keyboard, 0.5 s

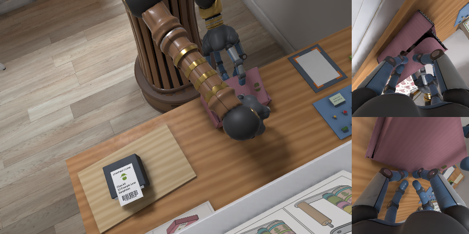R 200 720 261, 30 87 39, 92 -38 13, 24, tips 0 -22 179, 21 0 178, 0 22 179, -22 0 179. L 145 698 401, 31 66 -68, 91 0 41, 32, tips 0 22 175, 15 -7 180, 9 -30 178, -85 0 179. Base. Camera 1601, -7 94 34, 100 7 0

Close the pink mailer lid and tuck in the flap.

R> index 1 0 1 L> a1 f1 i2 j1
